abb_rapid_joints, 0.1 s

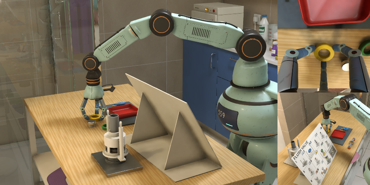R joints 28 65 56 3 55 -90, 576 -320 19, 0 0 -100, 50 87 0, 54, tips 0 -34 146, 31 18 146, -31 17 146. Torso joints 312. Base. Camera 1096 1405 695, -37 -88 -30, -92 40 -2
MoveAbsJ [28.4,64.9,56.0,2.8,54.7,-90.2], vmax, fine, tool0;
g_MoveTo 53.7;
Set_thumb [0.0,-33.8,146.4];
Set_index [30.9,17.6,146.3];
Set_middle [-30.7,17.3,146.3];
Set_torso [312.4];
Set_base [0.0,0.0,0.0];

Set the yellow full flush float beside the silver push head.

g_MoveTo 60.4;
Set_thumb [0.0,-37.8,146.4];
Set_index [34.4,19.6,146.3];
Set_middle [-34.2,19.3,146.3];
Set_base [-0.1,0.2,0.0];
